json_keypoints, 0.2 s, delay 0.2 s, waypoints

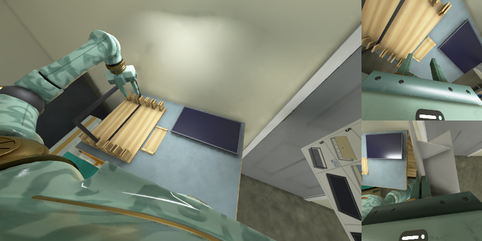R 323 -463 457, 39 19 -90, 26 -96 -9, 3. L 431 423 312, 8 -7 -99, 47 -88 10, 46. Base. Head 22 51. Camera 87 28 679, 58 24 -78, 37 -93 0
{"right": {"points": [276.6, -485.4, 565.7, 320.5, -451.8, 458.5, 326.3, -473.7, 456.4]}, "left": {"points": [422.1, 431.7, 431.0, 447.0, 394.1, 315.0, 415.9, 452.2, 308.4]}, "base": [0.0, 0.0, 0.000], "head": [0.384, 0.892]}

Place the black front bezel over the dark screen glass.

{"right": {"points": [276.7, -485.7, 566.2, 320.9, -453.5, 458.9, 326.1, -473.0, 457.1]}, "left": {"points": [428.6, 529.9, 442.3, 439.8, 491.3, 324.5, 426.8, 556.1, 320.6]}, "base": [0.0, 0.1, 0.000]}
